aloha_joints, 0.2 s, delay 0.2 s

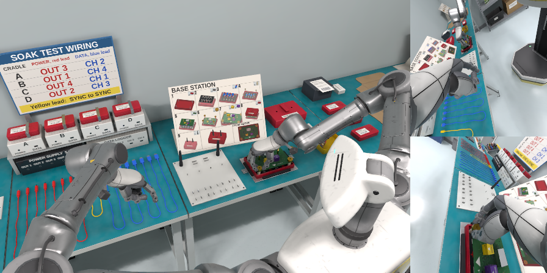R joints 95 78 -118 130 54 -21 41, 552 -217 55, 0 -1 -100, 63 77 -1, 13, tips 16 35 134, 26 65 136, 6 64 135, -11 47 60. L joints 115 91 -104 117 134 -63 -49, 512 322 231, 0 14 -99, -6 99 14, 0, tips 27 -85 102, 31 -119 131, 6 -44 70, -11 -41 63. Torso joints 625. Base. Camera -113 455 998, 65 -40 -65, -54 -84 -1
[2.001, 1.589, -1.809, 2.049, 2.340, -1.104, -0.861, 0.00, 0.027, -0.085, 0.102, 0.031, -0.119, 0.131, 0.006, -0.044, 0.070, -0.011, -0.041, 0.063, 1.653, 1.363, -2.061, 2.265, 0.938, -0.368, 0.713, 0.13, 0.016, 0.035, 0.134, 0.026, 0.065, 0.136, 0.006, 0.064, 0.135, -0.011, 0.047, 0.060, 0.625, 0.000, 0.000, 0.000]

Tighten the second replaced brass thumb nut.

[1.998, 1.587, -1.810, 2.049, 2.338, -1.102, -0.862, 0.00, 0.027, -0.085, 0.103, 0.031, -0.119, 0.131, 0.006, -0.043, 0.070, -0.010, -0.040, 0.064, 1.394, 1.312, -1.780, 2.395, 0.549, -1.021, 1.632, 0.00, 0.016, 0.046, 0.131, 0.025, 0.059, 0.134, 0.006, 0.059, 0.134, -0.011, 0.047, 0.060, 0.626, 0.000, 0.000, 0.000]
